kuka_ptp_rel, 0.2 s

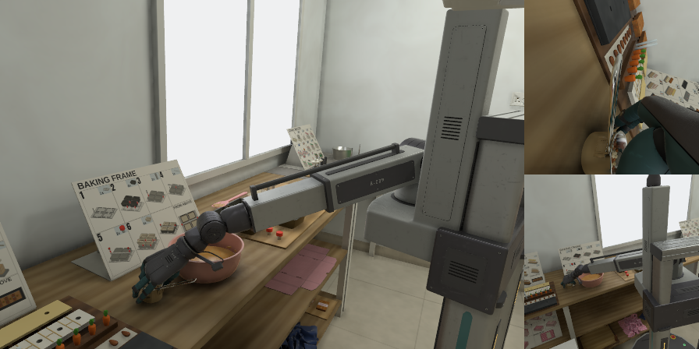R joints -61 76 193 -4 -27 -43, 457 694 25, 57 6 -82, -10 100 0, 72, tips 15 4 122, 24 91 122, 6 91 123, -9 31 78, -18 32 70. Torso joints 681. Base. Camera -306 1134 570, 65 -72 -25, -74 -68 4

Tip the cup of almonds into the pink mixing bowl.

PTP_REL {A1 0.06, A2 -0.12, A3 0.7, A4 0.09, A5 0.12, A6 -0.11}
